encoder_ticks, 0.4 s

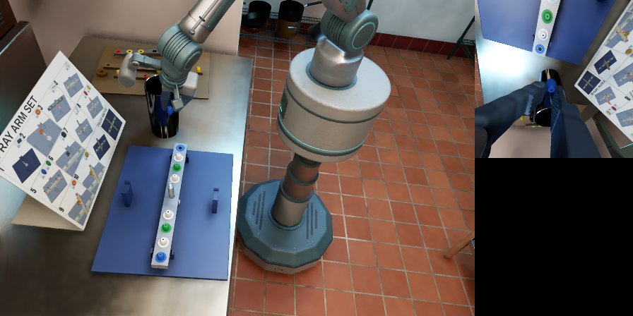R joints -41 35 102 -30 48 144, 507 295 1104, 24 -28 -93, 97 16 20, 16. Torso joints 342. Base. Camera 266 1017 1777, 2 -65 -76, -98 -15 10
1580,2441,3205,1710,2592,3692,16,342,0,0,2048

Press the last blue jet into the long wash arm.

1552,2528,3243,1649,2500,3830,12,342,0,0,2048
